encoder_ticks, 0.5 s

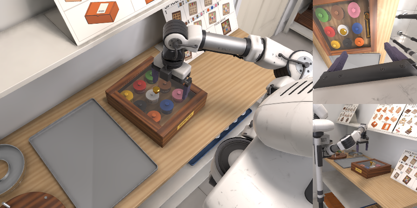R joints 87 111 -63 120 -56 100 -56, 570 -114 230, 0 3 -100, -99 -13 0, 110. Torso joints 562. Base. Camera 205 351 967, 39 -42 -82, -73 -68 1
3043,3317,1331,3413,1408,3180,1408,110,562,0,0,2048

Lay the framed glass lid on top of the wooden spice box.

done
